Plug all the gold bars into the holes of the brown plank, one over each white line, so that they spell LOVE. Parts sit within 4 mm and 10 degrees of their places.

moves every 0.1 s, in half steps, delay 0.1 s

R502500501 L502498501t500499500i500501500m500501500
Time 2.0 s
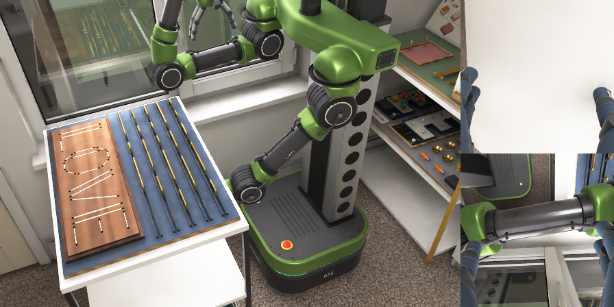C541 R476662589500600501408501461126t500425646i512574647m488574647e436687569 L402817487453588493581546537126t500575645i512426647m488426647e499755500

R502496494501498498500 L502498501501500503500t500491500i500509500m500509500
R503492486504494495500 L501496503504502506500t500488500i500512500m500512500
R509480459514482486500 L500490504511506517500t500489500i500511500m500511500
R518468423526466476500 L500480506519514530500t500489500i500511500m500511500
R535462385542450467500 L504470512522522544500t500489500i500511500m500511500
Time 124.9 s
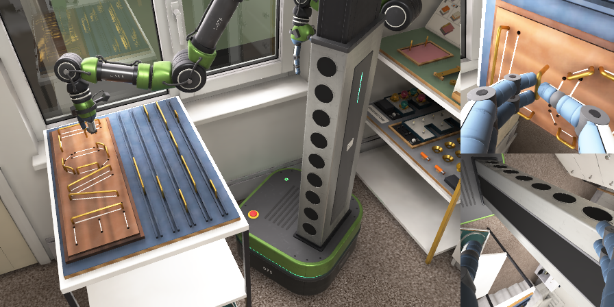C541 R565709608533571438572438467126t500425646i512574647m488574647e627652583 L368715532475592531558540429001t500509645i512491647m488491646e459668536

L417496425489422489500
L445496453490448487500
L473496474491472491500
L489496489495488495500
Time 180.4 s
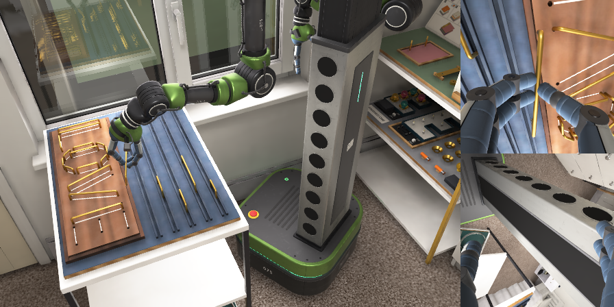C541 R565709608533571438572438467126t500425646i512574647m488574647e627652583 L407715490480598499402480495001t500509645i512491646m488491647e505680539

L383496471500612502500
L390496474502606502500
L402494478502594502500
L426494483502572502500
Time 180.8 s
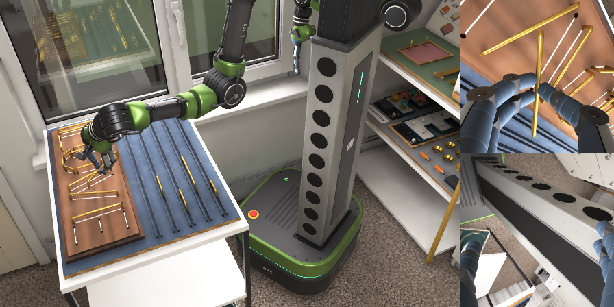C541 R565709608533571438572438467126t500425646i512574647m488574647e627652583 L390715486482598509413480545001t500509645i512491646m488491647e481675522

L453494490500548502500
L476496497500526502500
L490496499500512500500
hold
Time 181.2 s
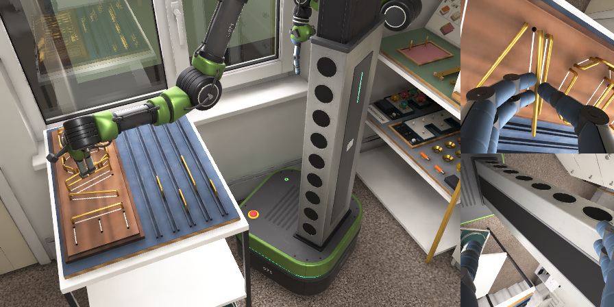C541 R565709607533571438572438467126t500425646i512574647m488574647e626652583 L378714484487598516438479576001t500509645i512491646m488491647e467667512

hold
hold
L502500502
hold
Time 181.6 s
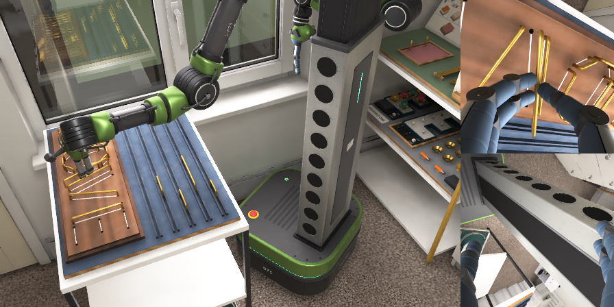C541 R565709608533571438572438467126t500425646i512574647m488574647e626652583 L377714483487598516440479577001t500509645i512491646m488491647e465666511

hold
hold
L502500502
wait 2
L500510502489502493500
L500522504481504488500
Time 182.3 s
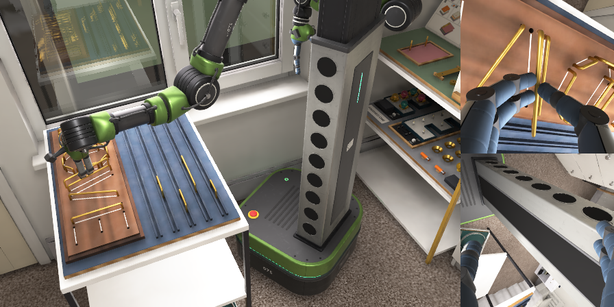C541 R565709608533571438572438467126t500425646i512574647m488574647e626652583 L378715484487598516440479577001t500509645i512491646m488491647e466667511

L500532504478506485500
L500536504483504488500
L500532502489502493500
L502526500
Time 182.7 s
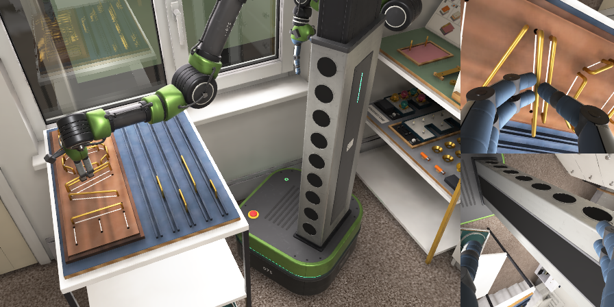C541 R565709608533571438572438467126t500425646i512574647m488574647e626652583 L377719484495600507440491580001t500509645i512491646m488491647e464666513

L502520500
L502518500
L502512502
hold
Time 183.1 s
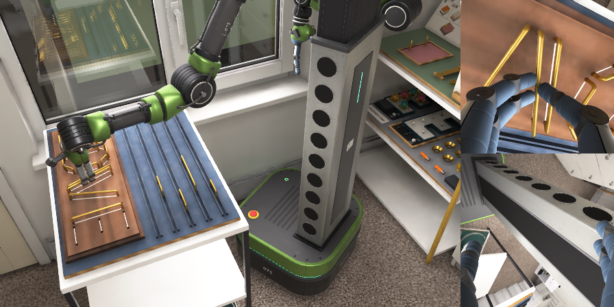C541 R565709608533571438572438467126t500425646i512574647m488574647e626652583 L377723484496600505440494580001t500509645i512491646m488491647e463666513

hold
hold
Lt500493497i500507497m500508496
L502496500t500498499i500502499m500503499
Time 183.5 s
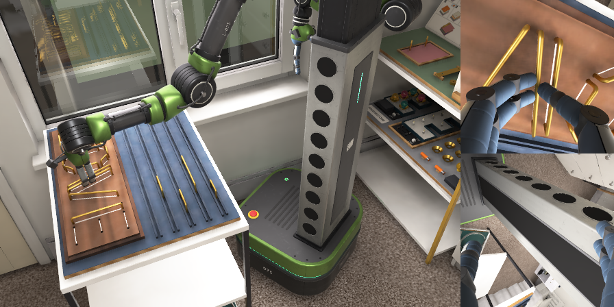C541 R565709608533571438572438467126t500425646i512574647m488574647e626652583 L377724484496600505440494580001t500509645i512491646m488491647e463666513

L502488500t500501500i500499500m500499500
L502480500t500502500i500498500m500498500
L502480500t500503500i500497500m500496500
Lt500504500i500496500m500496500
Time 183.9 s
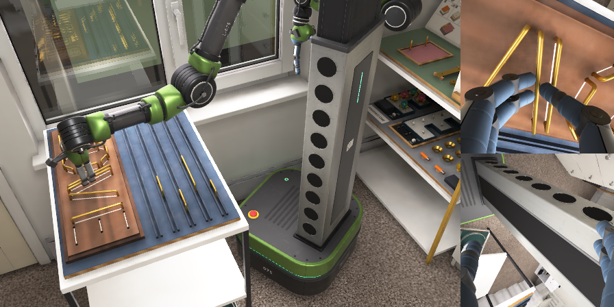C541 R565709608533571438572438467126t500425646i512574647m488574647e626652583 L377723484496600505440494580004t500511645i512489646m488490647e463666513

Li500497500m500496500
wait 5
L502496500
hold
hold
hold
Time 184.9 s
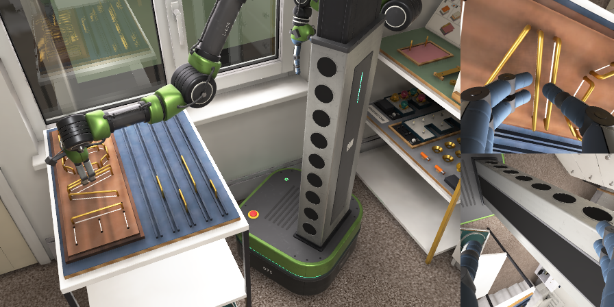C541 R565709608533571438572438467126t500425646i512574647m488574647e626652583 L378722484496600505440494580012t500515645i512486646m488486647e463666513

L502496500502498502500t500496500i500504500m500506499
L502496498504496502500t500495500i500505500
L502498498504494502500t500495500m500506499
L502502498t500495500i500505500m500505500
L502508500t500495500i500505500m500504500
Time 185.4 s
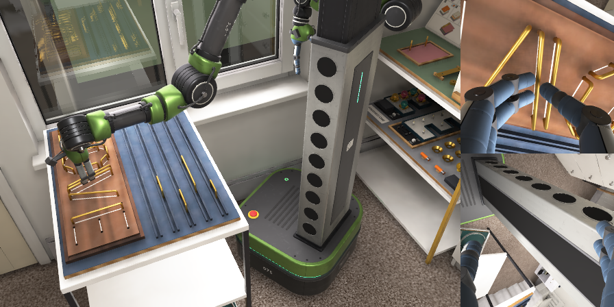C541 R565709608533571438572438467126t500425646i512574647m488574647e626652583 L378721483495600506439492579003t500511645i512490647m488491646e464666513

L502516502i500505500m500504500
L504528502t500496498i500503499m500503499
L504536502t500488494i500509496m500509496
L506530503t500486493i500510495m500511495
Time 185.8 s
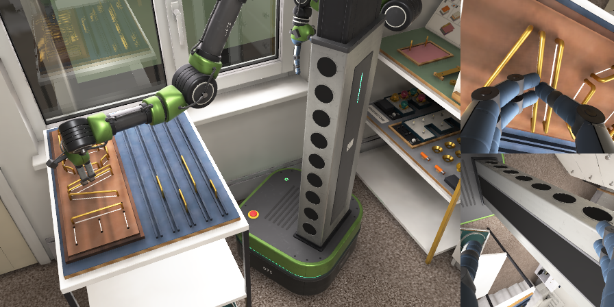C541 R565709608533571438572438467126t500425646i512574647m488574647e626652583 L378723483495600506438492578000t500506646i512494647m488495646e464666513

Lt500492497i500506498m500507498
Lt500497499i500503499m500503499
hold
hold
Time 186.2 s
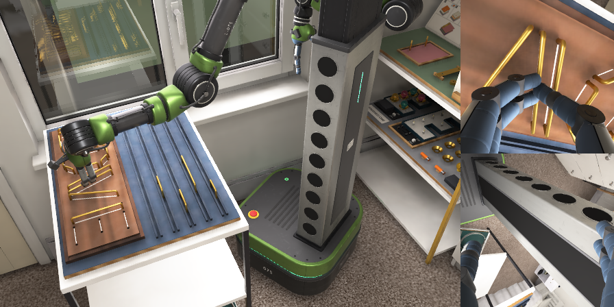C541 R566709608533571438572438467126t500425646i512574647m488574647e627652583 L378724483493600506438491578000t500504644i512495646m488496646e464666513

L504510502t500498500i500501500m500502500
L504498502t500505501i500495500m500495500
L504486502t500513502i500488501m500488501
L508474503500498498500t500515502i500486501m500486501
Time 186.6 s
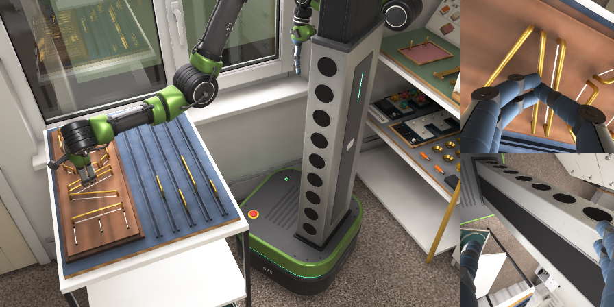C541 R565709608533571438572438467126t500425646i512574647m488574647e627652583 L378724483494600506438491578000t500505644i512495646m488495646e464666513

L524464505498490498500t500515501
L550460506495478495500t500507500
L591470511491458491500t500502500
L629484514488440486500
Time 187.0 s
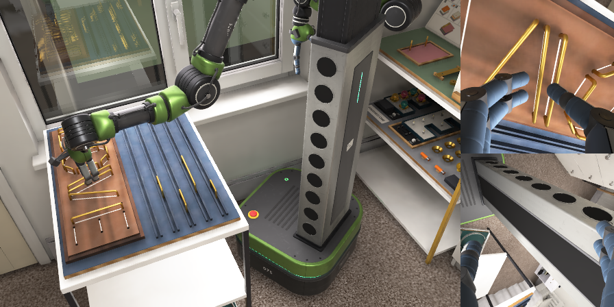C541 R565709607533571438572438467126t500425646i512574647m488574647e626652583 L381720484495600505435493575022t500521645i512482647m488482647e467669515

L659494518486424480500
L673498520487416478500
L681498519489412474500
L683500517491410473500
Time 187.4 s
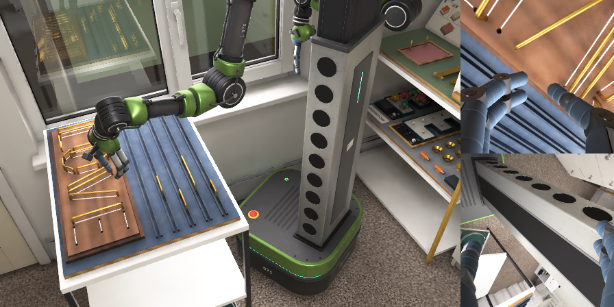C541 R565709608533571438572438467126t500425646i512574647m488574647e627652583 L403718486504600498412504547022t500520646i512481647m488481647e487677527

L685504517496410471500
L681510517498412471500
L663518514501420472500
L638522511503432476500
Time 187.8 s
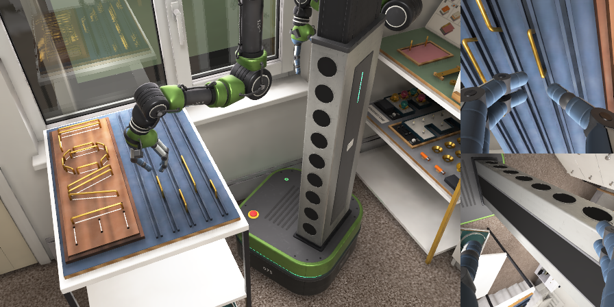C541 R565709608533571438572438467126t500425646i512574647m488574647e627652583 L433719489519598501402519499022t500520646i512481647m488481647e506680540

L598524508502452482500
L560520505501470488500
L530514504
hold
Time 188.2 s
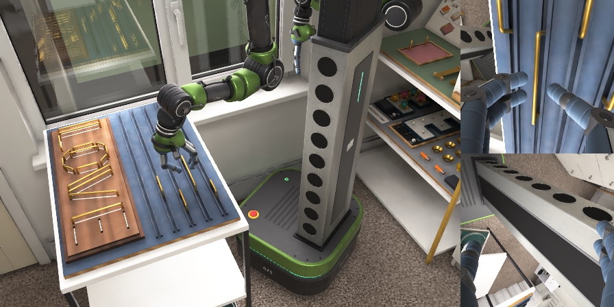C541 R565709608533571438572438467126t500425646i512574647m488574647e627652583 L452722490527596510410529469022t500520646i512481647m488481647e515679548

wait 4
L500500500
hold
L500502500
hold
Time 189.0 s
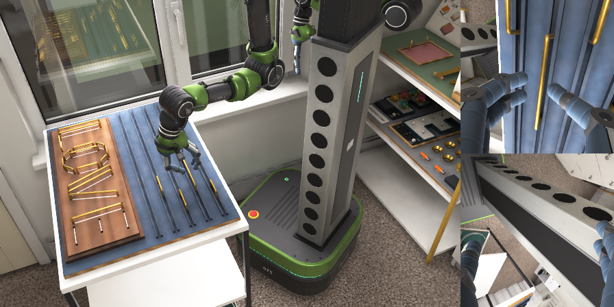C541 R565709608533571438572438467126t500425646i512574647m488574647e627652583 L454723490529595510411531467022t500520646i512481647m488481647e515679549

L500500500
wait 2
L500510502t500495500i500506500m500505500
L498522504
L497526506t500495500m500505500
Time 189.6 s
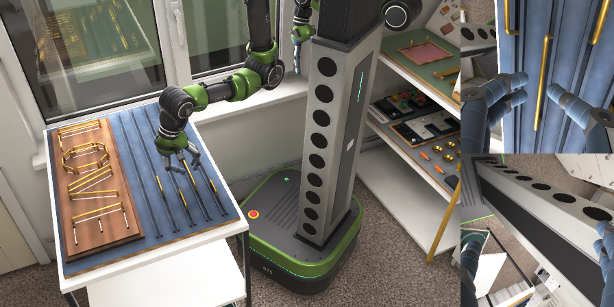C541 R565709608533571438572438467126t500425646i512574647m488574647e627652583 L454724490529595510411530467021t500520646i512482647m488482647e515679549

L497522506t500495500i500506500m500506500
Lt500495500i500506500m500505500
Lt500495500i500506500m500506500
Lt500495500i500506500m500506500
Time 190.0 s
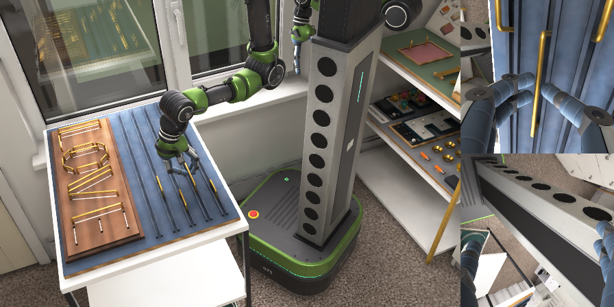C541 R565709608533571438572438467126t500425646i512574647m488574647e627652583 L453727491529595511411531467006t500512646i512490647m488489647e516679549

Lt500499500i500502500m500506500
Lt500497498i500503498m500502498
L500498500t500493497i500506497m500505497
L500488500t500488495i500509496m500507496
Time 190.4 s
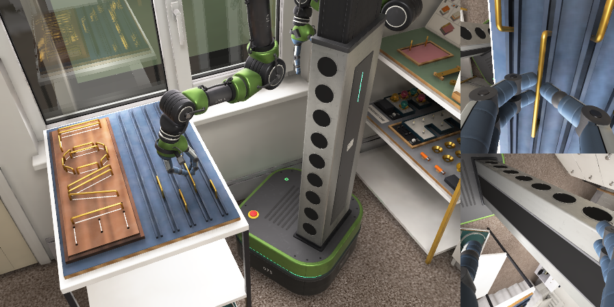C541 R565709608533571438572438467126t500425646i512574647m488574647e627652583 L453727491529595510411531467003t500512646i512492647m488492647e516679549

L500472500
L500452500t500489495i500509496m500508496
L496438500500504500500
L481438492500514500500
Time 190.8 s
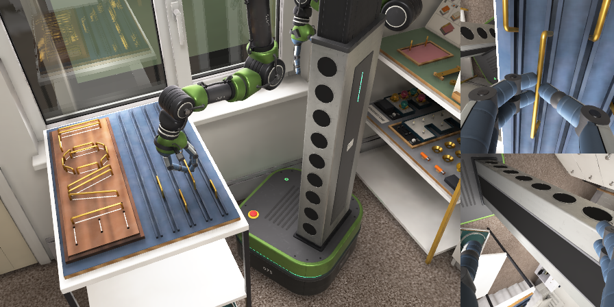C541 R565709608533571438572438467126t500425646i512574647m488574647e627652583 L453723491529595510411530467001t500510645i512492647m488492646e515679549

L458448483500528500500m500508497
L422466464500552498500
L387482450500574498500
L359494436502594500500
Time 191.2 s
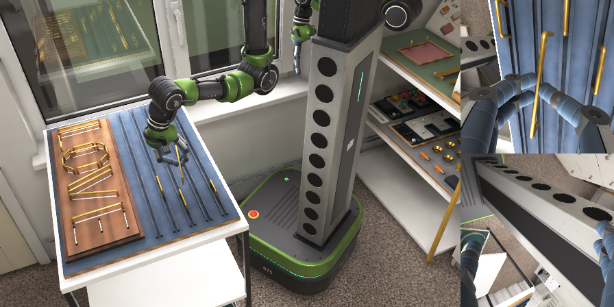C541 R565709608533571438572438467126t500425646i512574647m488574647e627652583 L446715488530595505406531483001t500509645i512492647m488491647e510680544

L343498430502604500500
L338498427502610502500
L336496425500610502500
L338496425500612502500
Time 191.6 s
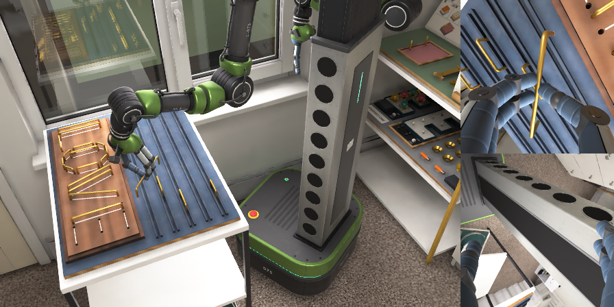C541 R565709608533571438572438467126t500425646i512574647m488574647e627652583 L421715476529595488413532537001t500509645i512492647m488491647e490678528

L342496428500608502500
L357496436500598502500
L378496446502584502500
L416496461500560502500
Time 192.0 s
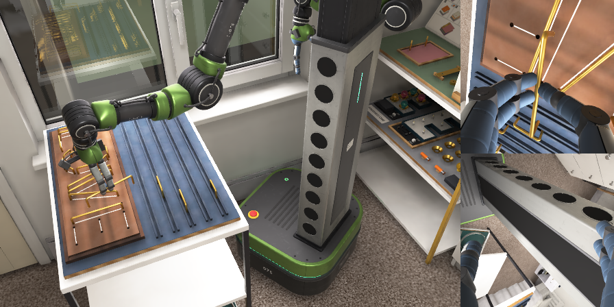C541 R565709607533571438572438467126t500425646i512574647m488574647e627652583 L398715465520595475443532576001t500509645i512492647m488491647e468668514

L450496478500538502500
L477496489
L492496497500508502500
hold
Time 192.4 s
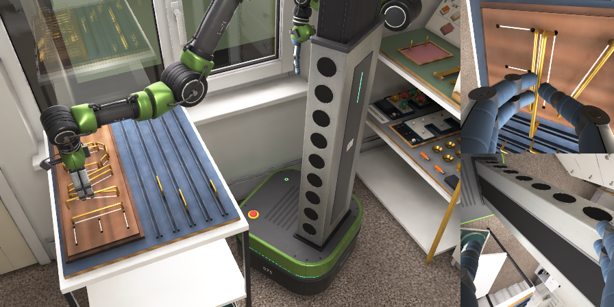C541 R565709608533571438572438467126t500425646i512574647m488574647e626652583 L386714459511595471466531589001t500509645i512492647m488491647e458661508

hold
hold
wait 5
L502510500496498500500
L504524500494496499500
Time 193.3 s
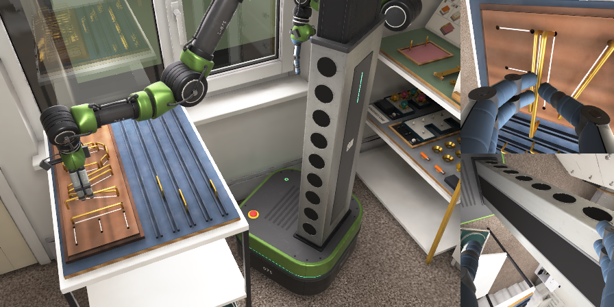C541 R565709608533571438572438467126t500425646i512574647m488574647e626652583 L386714459511595471467531589001t500509645i512492647m488491647e458661508

L504536502494496499500t500491496i500510496m500510496
L502540502494496499500
L502536502
L502528500
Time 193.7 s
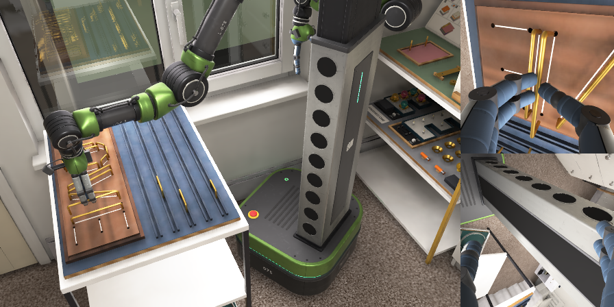C541 R565709608533571438572438467126t500425646i512574647m488574647e626652583 L386720459512594468465534587001t500510645i512492647m488492646e458662509

L502520500
L502516500
hold
hold
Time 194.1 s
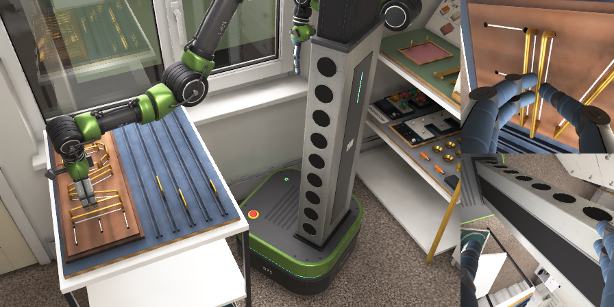C541 R565709608533571438572438467126t500425646i512574647m488574647e626652583 L386724459512594468465535587001t500510645i512492647m488492646e458662509

hold
Lt500493497i500507497m500507497
L502498500t500498499i500502499m500502499
Lt500501500i500499500m500499500
L502496502t500502500i500498500m500498500
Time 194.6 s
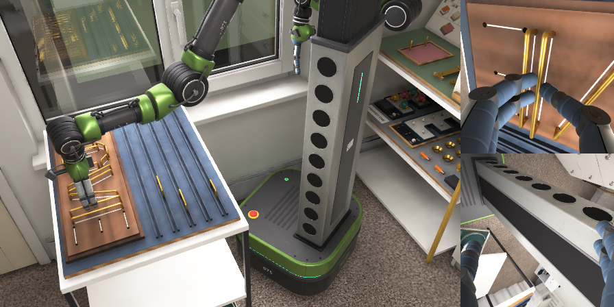C541 R565709608533571438572438467126t500425646i512574647m488574647e626652583 L386724459512594468465535587001t500510645i512492647m488491647e458662509

L500486504t500503500i500497500m500497500
L499476508t500503500i500496500m500497500
L499476508m500497500
Li500497500
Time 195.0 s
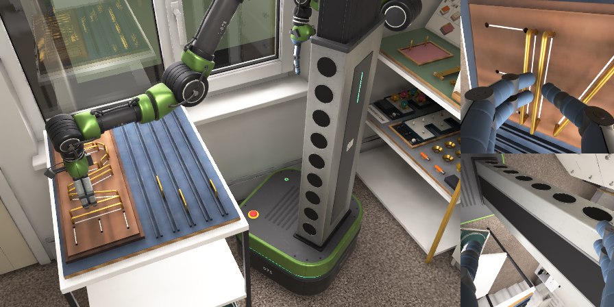C541 R565709608533571438572438467126t500425646i512574647m488574647e626652583 L386722460512594468465535587008t500514645i512488647m488488647e458662509

Lm500498500
hold
hold
L502498498515502506500t500495500i500506500m500505500
L505496495527506509500
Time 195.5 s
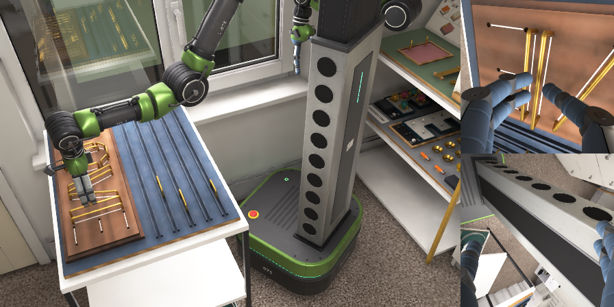C541 R565709608533571438572438467126t500425646i512574647m488574647e626652583 L386721460512594468465534587011t500514645i512486647m488486647e458662509

L505498495527506509500m500505500
L504500497t500495500i500506500m500506500
L502510500t500495500m500506500
L500518502t500498499i500503499m500502499
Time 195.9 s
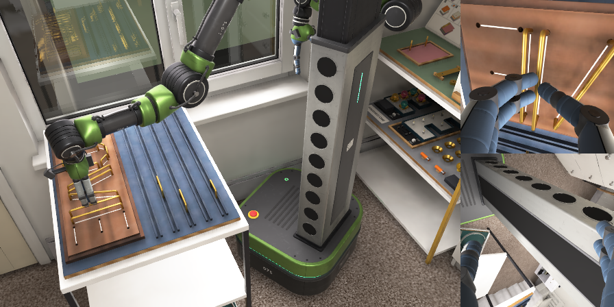C541 R565709607533571438572438467126t500425646i512574647m488574647e626652583 L386721460507598480466521592000t500508645i512493647m488492647e458661506

L502530502t500490495i500510496m500509496
L504536502i500509496
L506532503t500495499i500505499m500504499
Li500504499
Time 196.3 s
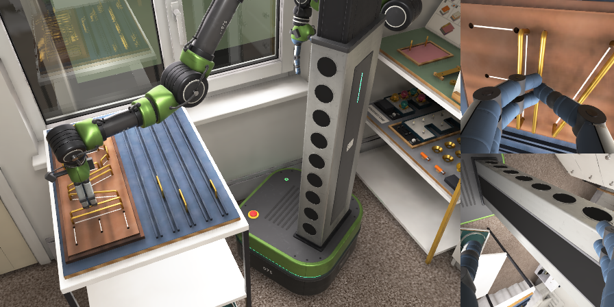C541 R565709608533571438572438467126t500425646i512574647m488574647e626652583 L386724460507598480466521592000t500505644i512496646m488496645e458660505

hold
Lt500497499
hold
hold
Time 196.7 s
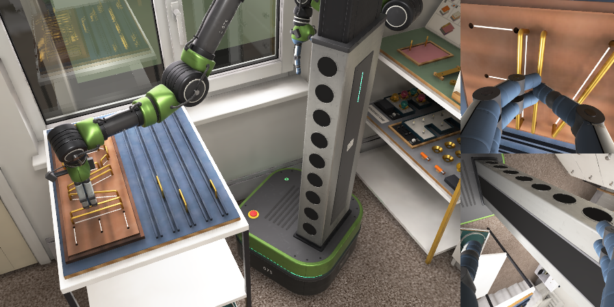C541 R566709608533571438572438467126t500425646i512574647m488574647e627652583 L386724460506598479466521591000t500504644i512496646m488495646e458660505

L506512503t500499500i500503499m500502499
L506498503t500506501i500496500m500495500
L506486503t500513502i500488501m500488501
L510474501502496498500t500515502i500486501m500486501
L524462505500488500500t500512501i500487501
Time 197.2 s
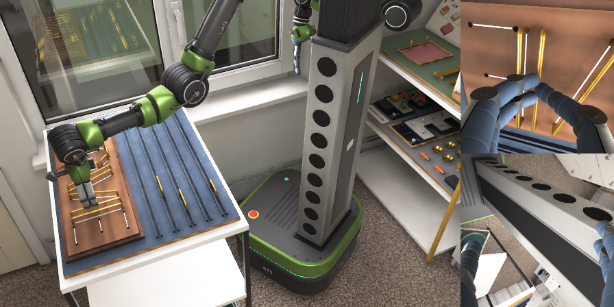C541 R565709608533571438572438467126t500425646i512574647m488574647e627652583 L387724460507598480466521592000t500509645i512493646m488492646e459661506

L547460510500476500500t500506500i500493500
L584472519498456498500
L618486523496438498500
L648496529497422496500
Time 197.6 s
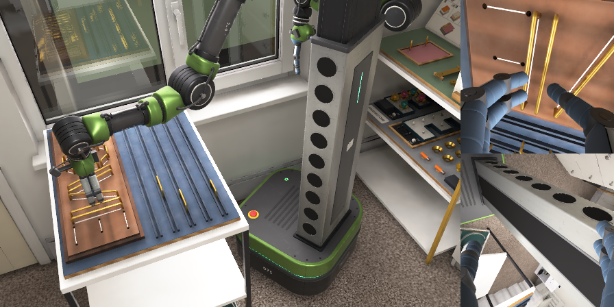C541 R565709608533571438572438467126t500425646i512574647m488574647e626652583 L393719461509598481456521587022t500520646i512481647m488481647e464665508

L665500531495414495500
L673498534497408496500
L675500534497408494500
L675498534497406494500
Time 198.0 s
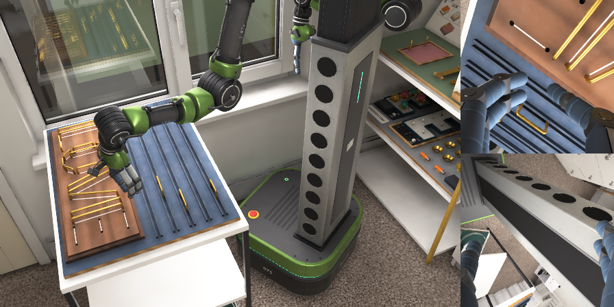C541 R565709608533571438572438467126t500425646i512574647m488574647e627652583 L418718466519597485423524559022t500520646i512481647m488481647e484676520

L675500534499406494500
L675504534499408492500
L669510531499410492500
L654518527501418492500
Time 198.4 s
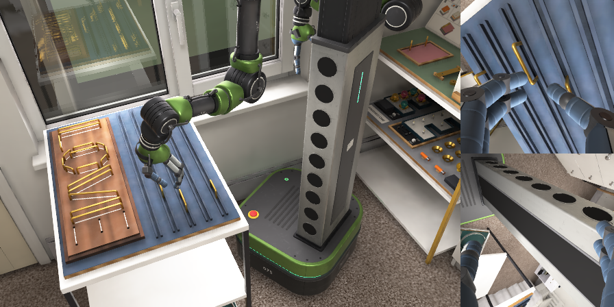C541 R565709608533571438572438467126t500425646i512574647m488574647e627652583 L446718471527596497404527512022t500520646i512481647m488481647e502680535

L630522524501430494500
L593522518500450496500
L557520511500470496500
L528512505
